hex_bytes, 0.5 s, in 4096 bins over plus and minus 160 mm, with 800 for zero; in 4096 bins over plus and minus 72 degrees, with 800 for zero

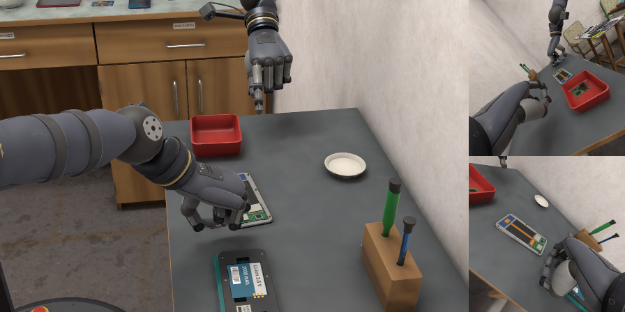R -25 590 690, 3 100 1, 96 -3 27, 0, tips 18 35 106, 19 55 108, 7 45 63, -10 43 56, -22 42 51. L 47 550 998, 4 94 -34, -10 34 93, 0, tips 32 -78 94, 29 -110 121, 5 -41 64, -10 -38 59, -22 -37 55. Base. Camera 1489, 0 56 83, 100 1 0

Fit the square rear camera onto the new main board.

8F9AC582C800800800FE6800800800800800800800800800800800800800800800800800800800800800FFF800800800800800800800800800800800800800800800800800800
